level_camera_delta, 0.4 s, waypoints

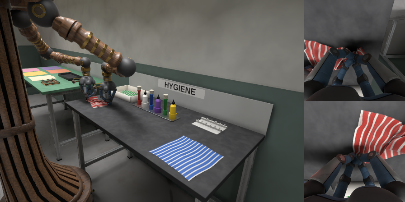R -330 507 1388, 1 100 0, 2 0 100, 0, tips 0 -8 181, 2 1 162, 5 10 178, -7 2 183. L -517 488 1469, 0 100 0, -100 0 2, 0, tips 0 1 176, 15 -1 171, 5 -13 168, -6 -9 182. Base. Camera 529, 1 33 94, 100 -2 0

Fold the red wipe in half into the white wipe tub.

R498506501500500501500t500535473i492498495m494461467r551498459 L502500500t500475480i475501482m496515490r552509458 B500500500
